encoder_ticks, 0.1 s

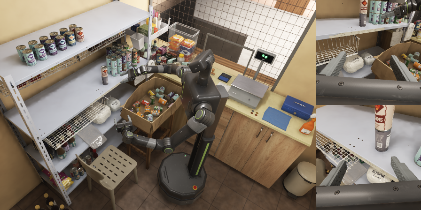R joints 4 60 114 -148 47 33, 580 -458 1194, 90 -4 -42, -5 -100 0, 90. L joints 34 1 78 -100 77 -67, 607 -22 1164, 14 -98 -14, -99 -14 0, 90. Torso joints 889. Camera 632 1118 2436, -17 -69 -70, -98 17 7
2097,2728,3341,365,2584,2427,90,2438,2062,2931,911,2926,1287,90,889

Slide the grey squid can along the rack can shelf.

2069,2755,3375,368,2573,2453,90,2439,2061,2929,911,2926,1286,90,889
